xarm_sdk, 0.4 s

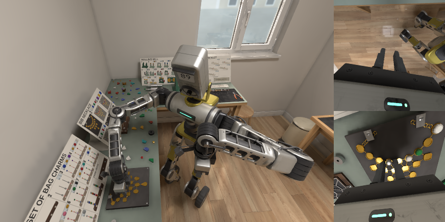R 522 -95 34, 0 1 -100, -73 -69 -1, 24. L 341 214 317, 0 -1 -100, -87 -49 1, 24. Base. Camera 664 324 877, -60 -50 -63, -63 78 -1
right.set_servo_cartesian([521.7, -94.7, 34.2, -179.7, 0.2, -46.6])
right.set_gripper_position(186)
left.set_servo_cartesian([341.3, 214.4, 317.0, 179.7, -0.3, -60.7])
left.set_gripper_position(188)
base.move(0.0, 0.0, 0.0)

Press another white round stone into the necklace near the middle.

right.set_servo_cartesian([520.3, -99.8, 66.8, -179.8, 0.2, -47.2])
right.set_gripper_position(188)
left.set_servo_cartesian([341.4, 214.2, 316.7, 179.6, -0.3, -60.7])
base.move(0.1, -0.1, 0.0)
